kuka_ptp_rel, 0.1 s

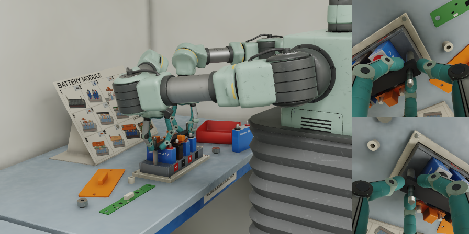R joints 87 25 -89 79 -127 108 101, 578 -141 959, 0 0 -100, -14 99 0, 23, tips 0 -18 145, 18 10 146, -18 9 146. L joints 81 17 -80 82 -140 119 122, 549 57 958, 0 0 -100, -14 99 0, 23, tips 0 18 145, 17 -9 146, -18 -10 146. Torso joints 396. Base. Camera -409 1163 1392, 60 -76 -23, -79 -62 -2

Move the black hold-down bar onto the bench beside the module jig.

R: PTP_REL {A1 0.44, A2 0.00, A3 0.01, A4 0.08, A5 0.16, A6 0.39, A7 -0.12}
R: GRIP(7.4)
L: PTP_REL {A1 0.45, A2 0.05, A3 0.04, A4 0.16, A5 0.20, A6 0.39, A7 -0.07}
L: GRIP(8.5)
